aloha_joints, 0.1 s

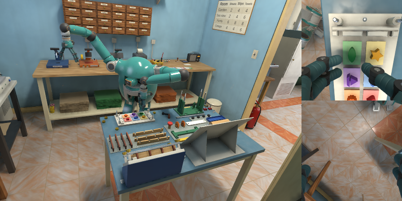R joints 29 144 -8 78 -38 101 85, 373 -481 407, 0 0 -100, 0 100 0, 126, tips 0 -75 146, 12 74 147, -12 74 147. L joints 115 73 -91 134 -84 74 117, 363 162 93, 0 -2 -100, 84 54 -1, 30, tips 0 24 145, 12 -23 146, -12 -23 146. Torso joints 419. Base. Camera 1600 472 805, -88 -17 -45, -24 97 9
[2.009, 1.278, -1.582, 2.337, -1.473, 1.285, 2.037, 0.24, 0.000, 0.024, 0.145, 0.012, -0.023, 0.146, -0.012, -0.023, 0.146, 0.507, 2.516, -0.137, 1.366, -0.666, 1.755, 1.481, 1.00, 0.000, -0.075, 0.146, 0.012, 0.074, 0.147, -0.012, 0.074, 0.147, 0.419, 0.000, 0.000, 0.000]

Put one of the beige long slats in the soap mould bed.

[1.985, 1.266, -1.594, 2.327, -1.497, 1.275, 2.054, 0.24, 0.000, 0.024, 0.145, 0.012, -0.023, 0.146, -0.012, -0.023, 0.146, 0.505, 2.516, -0.135, 1.365, -0.665, 1.755, 1.481, 1.00, 0.000, -0.075, 0.146, 0.012, 0.074, 0.147, -0.012, 0.074, 0.147, 0.419, 0.000, 0.000, 0.000]
